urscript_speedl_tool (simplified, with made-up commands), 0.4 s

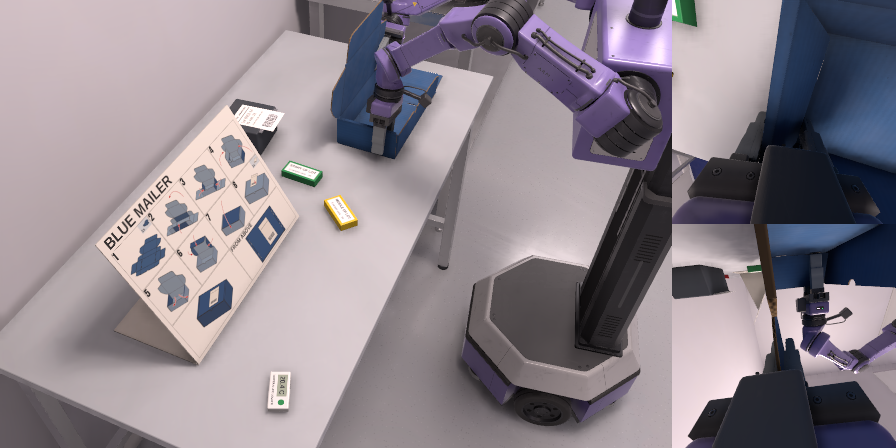R 98 921 1511, -32 1 -95, 95 9 -31, 7. L 107 1032 1279, -9 98 -20, 40 21 89, 49. Base. Camera 1060, 0 72 70, 100 0 0

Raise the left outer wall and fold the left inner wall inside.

right: speedl(in_tool([0.000, 0.000, 0.000, 0.00, 0.00, 0.00]), a=5)
right: rq_move(255)
left: speedl(in_tool([0.001, -0.018, 0.004, -0.08, -0.01, 0.01]), a=5)
left: rq_move(157)
set_base([0.000, 0.000, 0.000])
